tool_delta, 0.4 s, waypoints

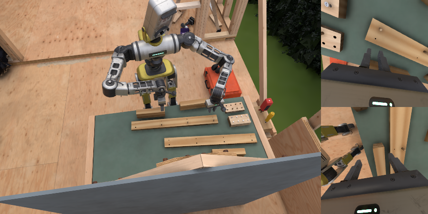R -41 1186 748, 0 100 0, 15 0 -99, 78. L 303 1230 718, 0 100 0, -96 0 -26, 21. Base. Camera 1317, -3 85 52, 100 4 0

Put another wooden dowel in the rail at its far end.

R500500500 L509338503501500516500 B500500500
